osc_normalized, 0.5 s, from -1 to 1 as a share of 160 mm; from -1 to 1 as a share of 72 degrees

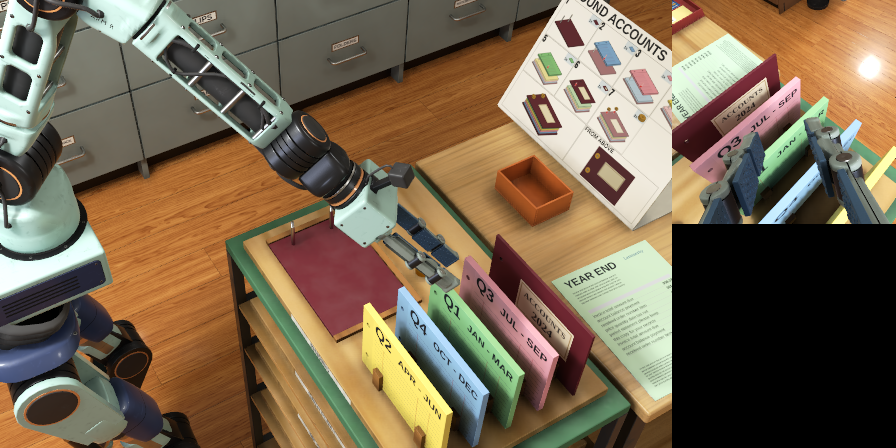R 485 -441 300, 54 -49 -68, -57 -81 13, 40. Base. Camera -63 -1075 1285, 34 58 -74, 86 -51 0

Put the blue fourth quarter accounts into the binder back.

[0.224, 0.201, -0.172, -0.039, -0.079, -0.275, 0.41, 0.000, 0.000, 0.000]
